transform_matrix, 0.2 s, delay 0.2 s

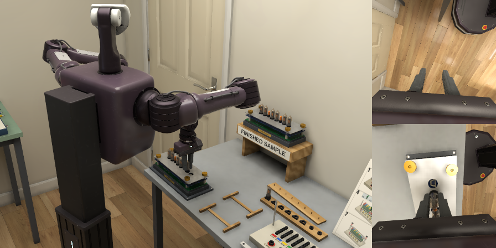R 374 -65 892, 0 0 -100, -96 27 0, 17. L 428 393 963, 0 0 -100, -100 -1 0, 36. Base. Camera -716 -944 1741, 70 57 -42, 63 -77 1
right matrix: -0.267 -0.964 -0.004 0.374 -0.964 0.267 -0.004 -0.065 0.005 0.003 -1.000 0.892; gripper: 0.017
left matrix: 0.013 -1.000 -0.003 0.428 -1.000 -0.013 0.002 0.393 -0.002 0.003 -1.000 0.963; gripper: 0.036
base: 0.000 0.000 0.000

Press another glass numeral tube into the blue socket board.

right matrix: -0.267 -0.964 -0.004 0.374 -0.964 0.267 -0.004 -0.065 0.005 0.003 -1.000 0.889; gripper: 0.008
left matrix: 0.013 -1.000 -0.003 0.428 -1.000 -0.013 0.003 0.393 -0.003 0.003 -1.000 0.963
